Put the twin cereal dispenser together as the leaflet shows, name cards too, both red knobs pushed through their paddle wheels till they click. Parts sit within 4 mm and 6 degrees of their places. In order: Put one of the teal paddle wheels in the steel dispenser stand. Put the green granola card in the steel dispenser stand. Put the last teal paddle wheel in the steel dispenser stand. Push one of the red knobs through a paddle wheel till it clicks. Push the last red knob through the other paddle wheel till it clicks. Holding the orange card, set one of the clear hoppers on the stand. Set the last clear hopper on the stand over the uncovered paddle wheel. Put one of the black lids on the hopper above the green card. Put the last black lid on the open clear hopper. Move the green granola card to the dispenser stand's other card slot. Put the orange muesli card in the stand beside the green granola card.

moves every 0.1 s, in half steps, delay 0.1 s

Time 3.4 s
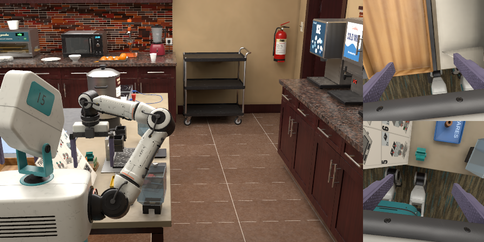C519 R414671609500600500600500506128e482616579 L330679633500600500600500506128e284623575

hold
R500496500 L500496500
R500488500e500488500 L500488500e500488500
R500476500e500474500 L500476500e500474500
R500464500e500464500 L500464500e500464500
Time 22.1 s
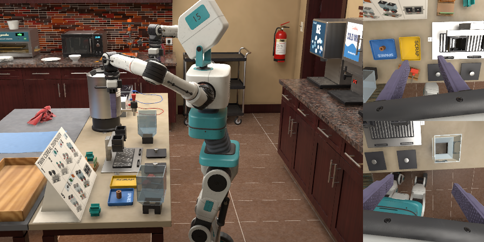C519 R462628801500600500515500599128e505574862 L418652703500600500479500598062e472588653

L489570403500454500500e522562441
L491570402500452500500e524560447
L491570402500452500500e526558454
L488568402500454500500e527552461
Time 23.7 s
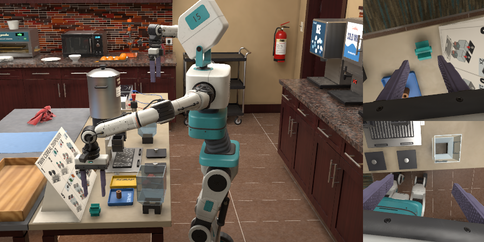C519 R462628801500600500515500599128e506574862 L409711620501600500400501498062e480623632

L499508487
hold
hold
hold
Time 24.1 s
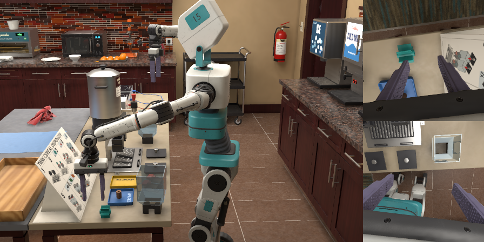C519 R462628801500600500515500599128e505574862 L409713618500600500400500494062e479624633

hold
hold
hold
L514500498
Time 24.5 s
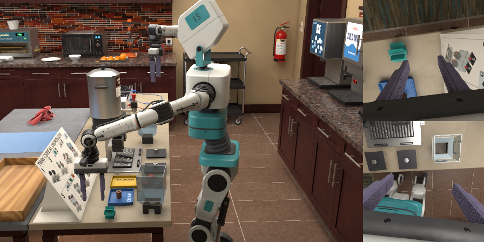C519 R462628801500600500515500599128e505574862 L409713618500600500400500495062e479624633

L531500493
L553500486
L566500485
L560500488
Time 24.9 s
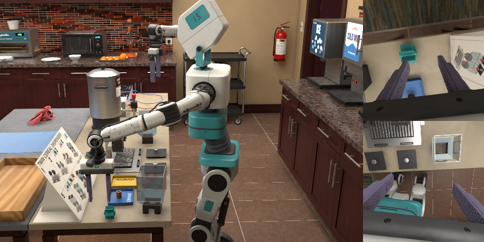C519 R462628801500600500515500599128e505574862 L417713616500600500400500495062e486624629

L541500492500500500500
L520500495
hold
hold
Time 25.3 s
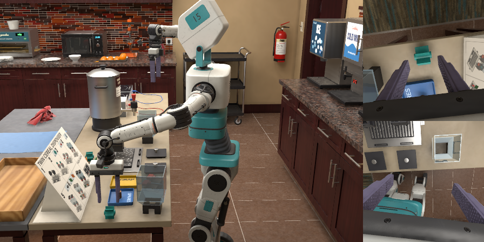C519 R462628801500600500515500599128e505574862 L425713614499600500400499495062e497626624

L500510500
L503522500
L503534500
L500540500
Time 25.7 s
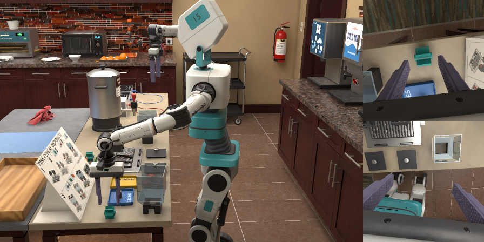C519 R462628801500600500515500599128e505574862 L425716614500600500400500495062e496626625

L500532500
L501520499501500499500
hold
L500502500500500500500
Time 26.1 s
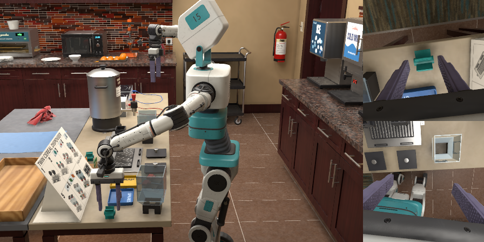C519 R462628801500600500515500599128e505574862 L425722614501600500400501495062e494627626

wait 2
L499500501500500500470
hold
L500500500
hold
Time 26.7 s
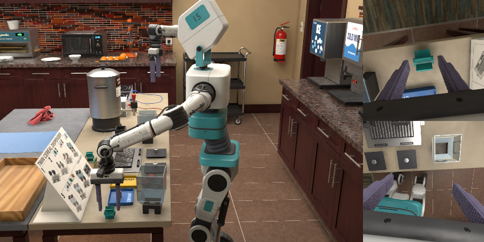C519 R462628801500600500515500599128e505574862 L425722614500600500400500495062e494627626

hold
hold
hold
hold
L500490500
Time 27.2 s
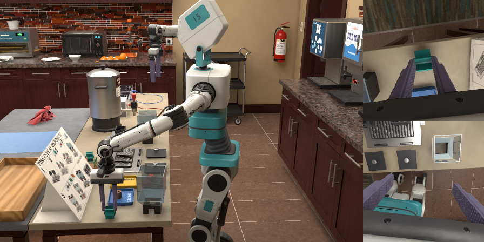C519 R462628801500600500515500599128e505574862 L425722614500600500400500495035e494627626

L500480503500502500500
L498464510500508500500
L498450521500516500500
L497440547500534500500
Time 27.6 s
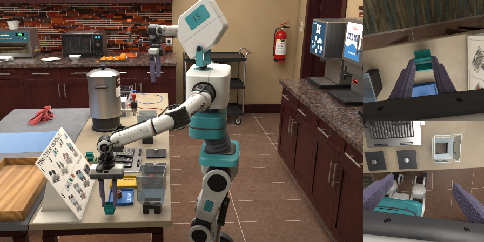C519 R462628801500600500515500599128e505574862 L425716615500600500400500499035e495626625

L495438571500552500500
L491442590500568500500
L491446604501578499500
L491448610500582497500
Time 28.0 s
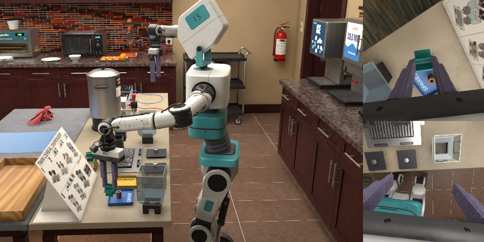C519 R462628801500600500515500599128e505574862 L423703632499600500409500541035e498625624

L492450612501582499500
L490452613501582499500e461476517
L490454613500582500500e454474521
L490454613500582500500e452470525
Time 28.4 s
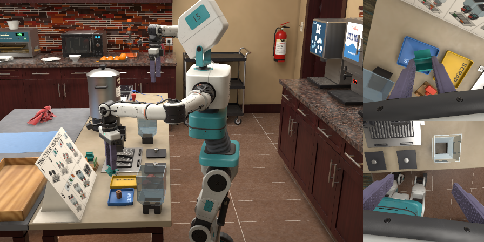C519 R462628801500600500515500599128e505573862 L422692657500600499451501587035e492622627

L492458614501582499500
L489458614501580499500
L490462616501580499500
L490466616503582500500
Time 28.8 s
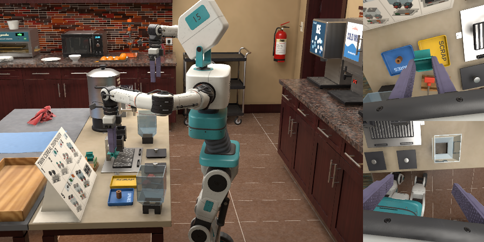C519 R462628801500600500515500599128e505574861 L420683682500600499512501599035e480615634

L489468617503582500500e440472556
L489472617501582501500e440472564
L489478620501582501500e441474574
L490488619500582500500
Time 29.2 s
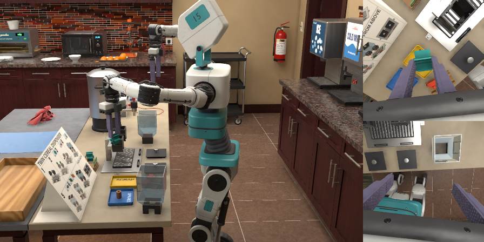C519 R462628801500600500515500599128e505573862 L418676708500600500569500573035e466609647

L489498617501582501500
L491512602501574501500
L492522582501562501500
L495524554501544501500
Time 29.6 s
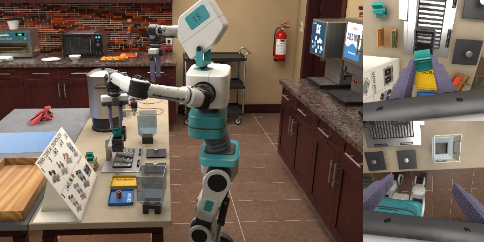C519 R462628801500600500515500599128e505573862 L416677732501600499597500522035e454608665

L498520530501528501500e489504524
L498510510
L500502503
L500500500500500500500
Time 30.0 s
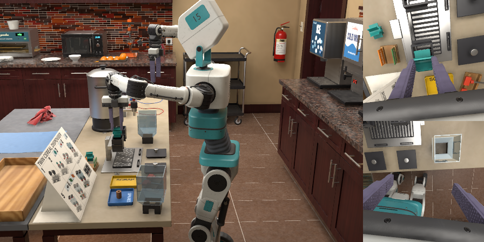C519 R462628801500600500515500599128e505574862 L415680738500600500600500505035e451609672

hold
hold
L500506500
L499514501
L499524501497500500500
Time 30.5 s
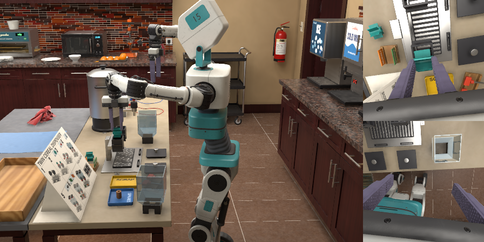C519 R462628801500600500515500599128e505574862 L415681738500600500600500504035e451609672

L500532500
L501536499
L500532500
L500524500
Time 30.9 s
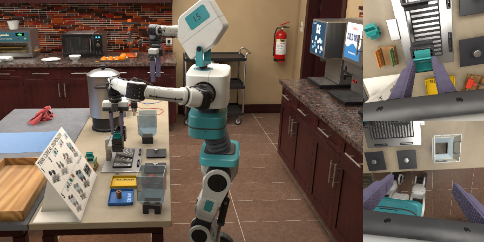C519 R462628801500600500515500599128e505574862 L415687738500600498600500504035e450612673

L500514500
hold
L499502499
hold
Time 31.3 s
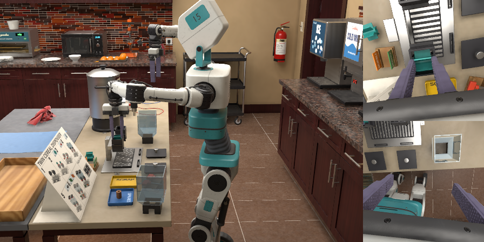C519 R462628801500600500515500599128e505574862 L415691738500600499600500504035e450614673

hold
L501500499500500500520
hold
hold
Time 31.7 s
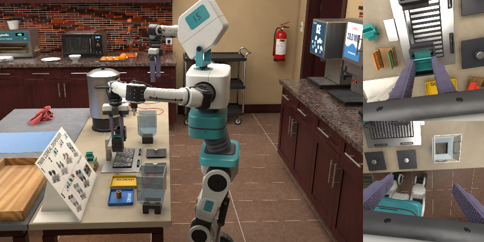C519 R462628801500600500515500599128e505574862 L415691738500600499600500504035e450614672

hold
hold
hold
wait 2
R497508508500508500460 L499492501500500500529
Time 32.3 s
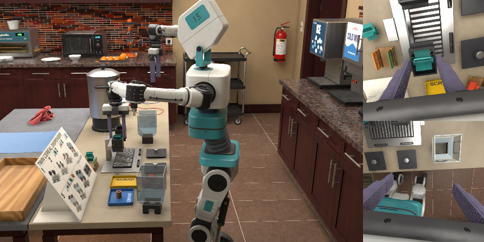C519 R462628801500600500515500599128e505574862 L415691738500600499600500504055e450614672

R494518520500520500460 L497482500
R487534536500538500460 L493470498501494501500
R481546550500556500460e516514529 L483462497503486500500
R475558564500570500461e520518533 L463466493504468499500
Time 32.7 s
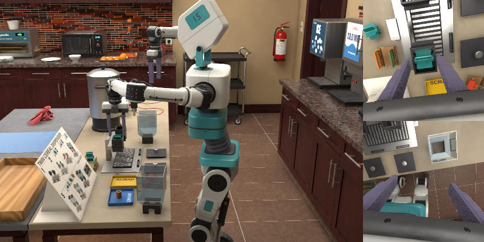C519 R461633805500600500531500595101e507575864 L415687738500600499600500506069e450613672

R472566573500578500500e519522535 L444478490507450502500
R472570575500582500500e517526533 L426498485508436503500
R472570575500582500500e516526529 L414520481510424505500e494510511
R472570575501582501500e507540534 L421544483510420507500e494518511
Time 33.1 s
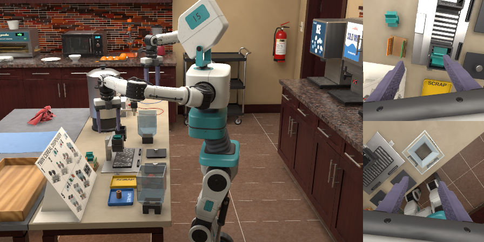C519 R455647821500600500578500563062e511580872 L403682736498600504592500540084e450612673

R470568577501582501500e499556540 L433560486508418509500e493526507
R472568575500582500500e499564540 L449576490507418510500e494530505
R472570575500582500500e500560533 L465586492505420512500
R472570575501582501500e502550526 L480584494502428511500
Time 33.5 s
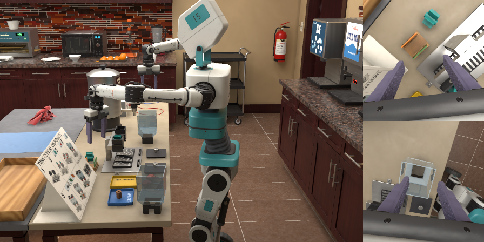C519 R449662838500600499600500504062e511591880 L388695733489599507551500586084e448617676

R472566575501582501500e501548521 L487572495502438511500
R475560567501574501500e499542517 L494552497503456509500
R480554557500564500500e495540513 L499532499501472504500
R486536541501544501500e497530508 L499514499
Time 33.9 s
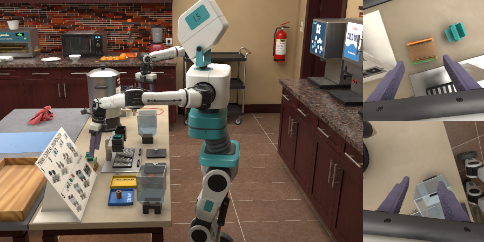C519 R444677854500600499584499446062e512602885 L385711732480598501507500600084e447623678

R491522525501526501500 L500504500
R495508510501512501500 L500500500500500500500
R498502504
hold
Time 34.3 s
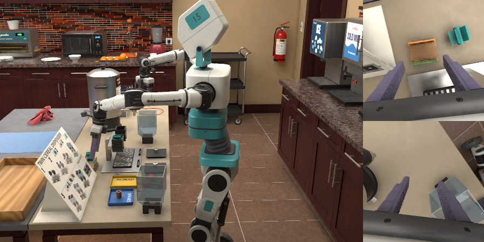C519 R441683860500600500569500428062e511606886 L385712732479598500501500600084e447623678

R500500500500500500500
L501502499500500497500
L503520500499500490500
L504538502501500483500
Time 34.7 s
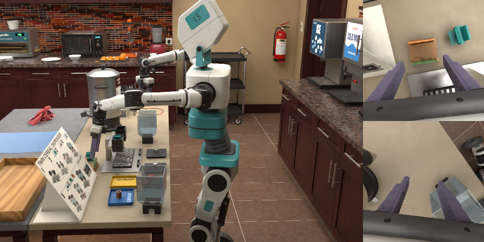C519 R441683860500600500569500428062e511606886 L385713731481598500501500600084e447624679

L503546500
L501546499500500497500
L501534499
L500522500500500500500
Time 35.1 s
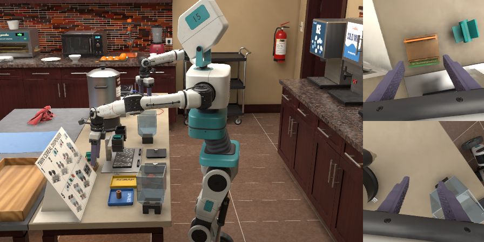C519 R441683860500600500569500428062e511606886 L386723732488599500501500600084e446630683

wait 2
L500500500
hold
L500500500500500500472
hold
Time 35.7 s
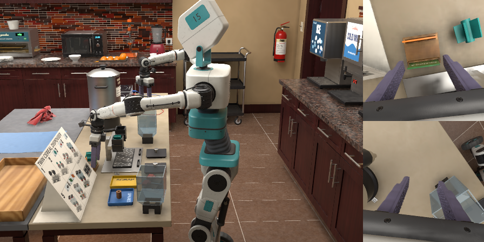C519 R441683860500600500569500428062e511606886 L385725732488599500501500600084e446632684

hold
hold
hold
hold
hold
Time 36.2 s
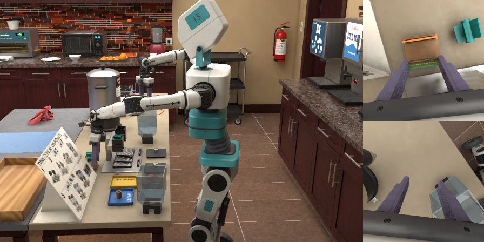C519 R441683860500600500569500428062e511606886 L385725732488599500501500600063e446632684

hold
L500494500
L500486500
L500472500
L501458501
Re500500500 L504440504e500462492
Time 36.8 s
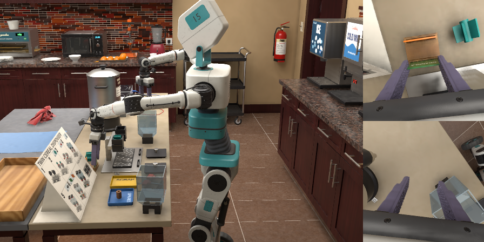C519 R441683860500600500569500428062e511606886 L385721732488599500501500600063e446630683

L511426509e503454489
L521410516e503448492
L527400524499498499500
L536394532
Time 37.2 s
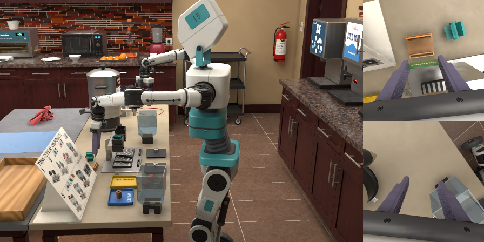C519 R441683860500600500569500428062e511606886 L388705734487599500501500600063e447621680

L543392537501498499500
L550396541e510440507
L555404547
L565422557499498499500
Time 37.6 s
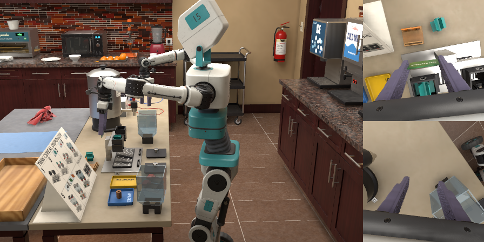C519 R441683860500600500569500428062e511606886 L397682741487599500500500600063e449608680

L573444563
L577480568
L580514568501498499500
L573550563e493504537
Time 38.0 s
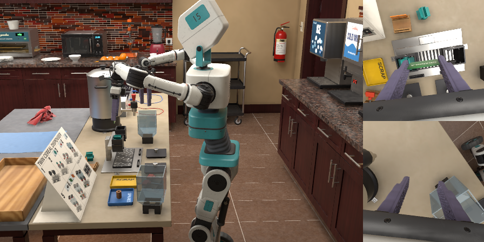C519 R441683860500600500569500428062e511606886 L413670755487599499498501600063e450600686

L563578556e489518541
L556596549e486532541
L550606541501498499500e486542543
L544610538
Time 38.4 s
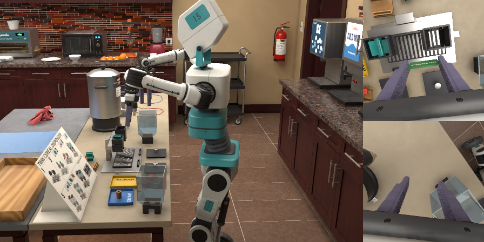C519 R441683860500600500569500428062e511606886 L427685767488599499497500600063e448604695

L538610535
L532600528
L525586521500498500500e496544534
L516560515e499528525
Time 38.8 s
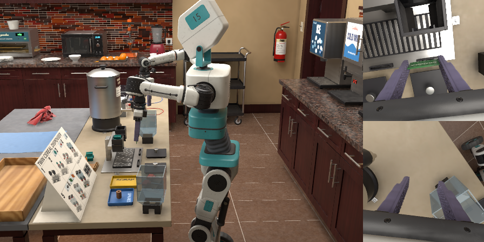C519 R441683860500600500569500428062e511606886 L436709775488599499497500600063e445616704

L511534509
L506516503
hold
hold
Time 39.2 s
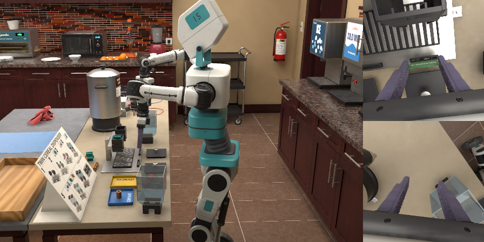C519 R441683860500600500569500428062e511606886 L439718777488599499496500600063e445620708

hold
L500502500506500500500
L500506500511500500500
L500510500513500499500
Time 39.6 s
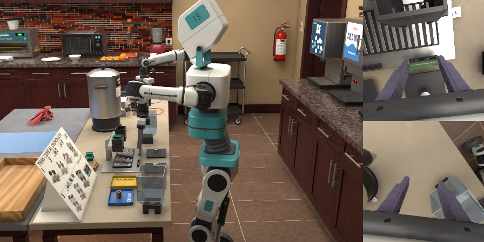C519 R441683860500600500569500428062e511606886 L439719777488599502496497600063e445621707

L500510500513500499500
L503510500
L500510500
L500510497
